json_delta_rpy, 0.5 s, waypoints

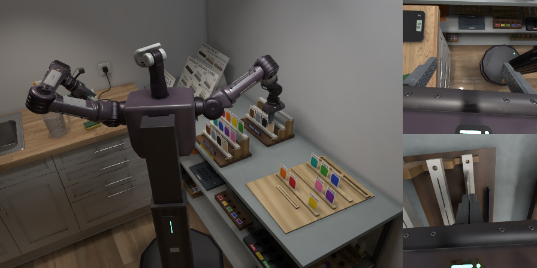R 390 -572 120, -2 5 -100, -43 90 5, 0. L 333 379 360, 22 -60 -77, -94 -35 0, 110. Base. Camera -1214 -172 1162, 82 0 -57, -3 -100 -5

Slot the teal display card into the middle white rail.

{"right": {"position": {"x": 0.4, "y": 0.0, "z": 3.2}, "rotation": {"roll": 0.1, "pitch": 0.1, "yaw": 0.0}, "grip": 0.18}, "left": {"position": {"x": 0.1, "y": 0.2, "z": -0.1}, "rotation": {"roll": 0.0, "pitch": -0.1, "yaw": 0.0}}, "base": {"forward": 0.1, "left": 0.0, "turn_left": 0.0}}
